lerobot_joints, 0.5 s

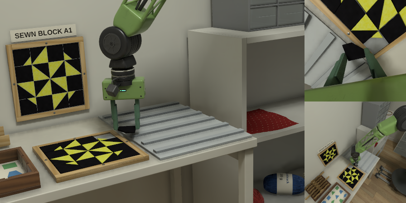R joints -4 48 95 0 37 -112, 916 64 36, 0 0 -100, 90 44 0, 49. Torso joints 607. Base. Camera 241 1071 442, 49 -83 -27, -87 -49 -5
{"j1.pos": -4.2, "j2.pos": 48.0, "j3.pos": 94.8, "j4.pos": 0.4, "j5.pos": 37.4, "j6.pos": -112.3, "grip.pos": 47, "t1.pos": 607.5, "forward.pos": 0.0, "left.pos": 0.0, "turn_left.pos": 0.0}

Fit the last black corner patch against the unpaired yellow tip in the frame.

{"j1.pos": -5.2, "j2.pos": 50.6, "j3.pos": 87.8, "j4.pos": 0.4, "j5.pos": 41.5, "j6.pos": -132.3, "grip.pos": 43, "t1.pos": 607.4, "forward.pos": 0.1, "left.pos": 0.0, "turn_left.pos": 0.0}
